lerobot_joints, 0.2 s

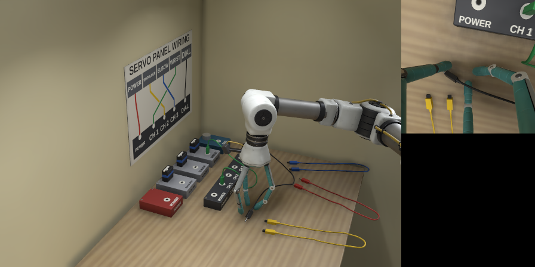R joints 76 75 -53 100 -94 98 -37, 534 -401 783, 2 4 -100, -52 -85 -4, 33, tips 0 -38 200, 14 8 200, -13 8 200. Torso joints 171. Base. Camera 435 725 1587, 19 -87 -46, -98 -22 1
{"j1.pos": 75.7, "j2.pos": 75.1, "j3.pos": -52.7, "j4.pos": 99.7, "j5.pos": -94.4, "j6.pos": 98.5, "j7.pos": -36.8, "grip.pos": 19, "thumb_x.pos": 0.0, "thumb_y.pos": -38.1, "thumb_z.pos": 199.8, "index_x.pos": 13.6, "index_y.pos": 7.6, "index_z.pos": 199.7, "middle_x.pos": -13.5, "middle_y.pos": 7.8, "middle_z.pos": 199.9, "t1.pos": 171.2, "forward.pos": 0.0, "left.pos": 0.0, "turn_left.pos": 0.0}

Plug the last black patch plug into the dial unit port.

{"j1.pos": 75.6, "j2.pos": 75.2, "j3.pos": -52.8, "j4.pos": 99.8, "j5.pos": -94.4, "j6.pos": 98.2, "j7.pos": -36.8, "grip.pos": 19, "thumb_x.pos": 0.0, "thumb_y.pos": -38.1, "thumb_z.pos": 199.7, "index_x.pos": 13.6, "index_y.pos": 7.7, "index_z.pos": 199.6, "middle_x.pos": -13.5, "middle_y.pos": 7.7, "middle_z.pos": 199.8, "t1.pos": 171.3, "forward.pos": -0.1, "left.pos": 0.0, "turn_left.pos": 0.0}
